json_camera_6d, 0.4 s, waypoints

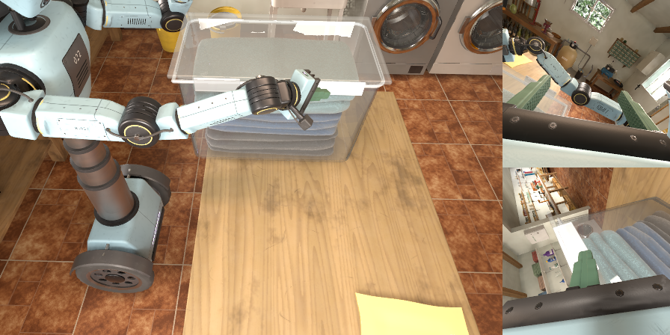R 187 -189 910, 77 -15 62, -34 73 60, 0. L -185 -465 881, 5 82 -57, -94 -17 -31, 110. Camera 1732, 1 -63 -78
{"right": {"position": [0.187, -0.189, 0.910], "rotation": [0.541, 0.672, -0.506, -0.340, 0.725, 0.599], "gripper": 0.000}, "left": {"position": [-0.185, -0.465, 0.881], "rotation": [0.350, -0.549, -0.759, -0.936, -0.166, -0.311], "gripper": 0.110}}

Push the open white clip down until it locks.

{"right": {"position": [0.167, -0.165, 0.877], "rotation": [0.549, 0.672, -0.497, -0.338, 0.722, 0.603], "gripper": 0.057}, "left": {"position": [-0.184, -0.466, 0.882], "rotation": [0.350, -0.550, -0.758, -0.936, -0.166, -0.311], "gripper": 0.110}}
